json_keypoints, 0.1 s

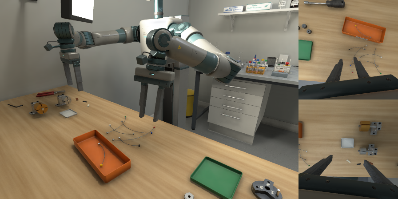R 703 40 136, 0 0 -100, 0 -100 0, 128. L 621 508 105, 20 -1 -98, 37 -92 8, 44. Camera 986 915 392, -62 -69 -38, -74 68 -2
{"right": {"points": [703.5, 40.6, 256.3, 703.3, 114.2, 136.1, 703.3, -33.8, 136.5]}, "left": {"points": [597.5, 509.0, 222.7, 633.2, 478.6, 107.7, 609.2, 538.0, 102.5]}}

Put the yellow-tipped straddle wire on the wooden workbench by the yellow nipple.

{"right": {"points": [703.2, 40.5, 256.5, 703.1, 114.3, 136.4, 703.1, -33.7, 136.7]}, "left": {"points": [672.7, 499.2, 221.5, 707.9, 481.2, 104.8, 680.9, 529.9, 102.5]}}
